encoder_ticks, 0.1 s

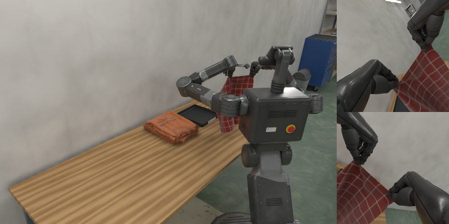R joints 69 23 -34 121 37 -101 35, 488 -83 455, 43 10 -90, 84 32 43, 0, tips 14 48 123, 24 48 125, 3 51 126, -13 47 121, -28 49 109. L joints 90 37 -61 119 50 -83 54, 488 67 453, 42 -10 -90, -84 34 -43, 0, tips 16 -43 125, 22 -53 127, 4 -50 126, -13 -47 121, -28 -49 109. Torso joints 364. Base. Camera -1167 676 992, 90 -10 -43, -11 -99 2
2837,2311,1667,3422,2468,903,2444,0,14,48,123,24,48,125,3,51,126,-13,47,121,-28,49,109,3074,2468,1353,3407,2615,1100,2660,0,16,-43,125,22,-53,127,4,-50,126,-13,-47,121,-28,-49,109,364,0,0,2048

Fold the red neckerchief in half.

2838,2311,1667,3422,2468,903,2443,1,17,62,117,20,38,121,4,44,123,-13,48,121,-28,49,109,3074,2468,1353,3407,2615,1100,2660,0,17,-64,117,20,-38,121,5,-44,123,-13,-47,121,-28,-49,109,364,0,0,2048
